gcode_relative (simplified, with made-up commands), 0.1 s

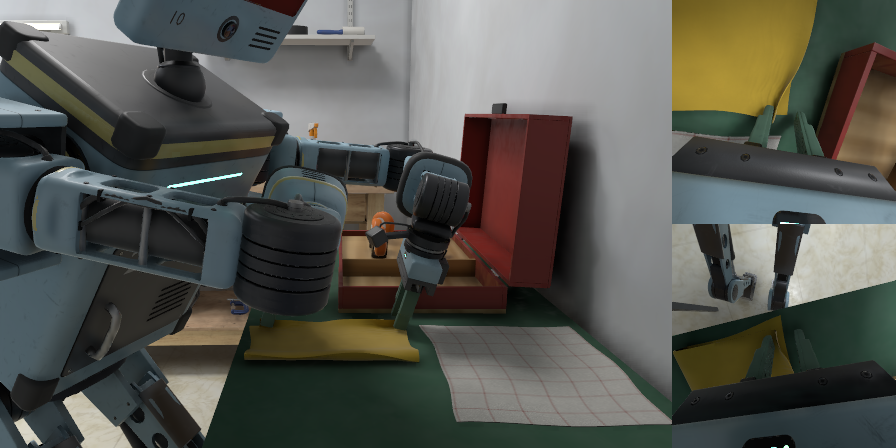R 202 116 826, -30 5 -95, -40 90 17, 30. L 400 201 821, -30 4 -95, -40 90 16, 30. Base. Camera 654 -649 1150, -39 90 -19, 92 40 0

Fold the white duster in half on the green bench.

T1 G91 G1 X-1.9 Y3.8 Z16.4 A0.5 B0.3 C0.0 S29.6
T2 G91 G1 X-2.2 Y3.3 Z15.8 A1.1 B0.5 C0.0 S30.4
